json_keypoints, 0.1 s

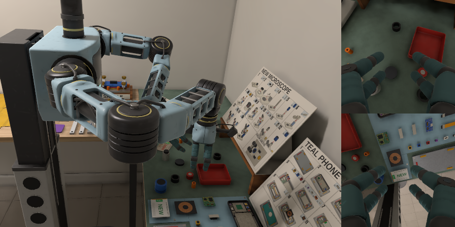R 434 -238 1022, -1 0 -100, -25 -97 0, 38, tips 19 -27 131, 19 27 131, -19 27 131, -19 -27 131. L 432 15 922, 68 19 -71, 26 -96 0, 44, tips 19 30 131, 19 -30 131, -19 -30 131, -19 30 131. Base. Camera 222 -912 1530, 14 88 -46, 99 -13 7
{"right": {"points": [434.6, -237.6, 1142.0, 440.9, -209.5, 1022.0, 426.2, -265.8, 1022.1], "thumb": [18.6, -27.2, 130.9], "index": [18.6, 27.2, 131.1], "middle": [-18.6, 27.1, 130.9], "ring": [-18.6, -26.8, 131.3]}, "left": {"points": [351.0, -7.0, 1007.2, 440.8, -15.4, 921.9, 424.0, 46.2, 922.0], "thumb": [18.6, 30.1, 131.1], "index": [18.6, -29.9, 130.9], "middle": [-18.6, -29.9, 130.9], "ring": [-18.6, 30.1, 131.2]}, "base": [0.0, 0.0, 0.000]}

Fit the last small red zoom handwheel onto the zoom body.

{"right": {"points": [433.7, -238.9, 1142.1, 440.1, -210.9, 1022.1, 425.6, -266.7, 1022.2], "middle": [-18.6, 27.0, 130.9]}, "left": {"points": [349.3, -12.6, 1005.1, 439.3, -20.8, 919.9, 422.5, 40.6, 920.1], "thumb": [18.6, 30.1, 131.8], "index": [18.6, -30.2, 130.9], "middle": [-18.6, -30.2, 131.0], "ring": [-18.6, 30.5, 130.9]}}
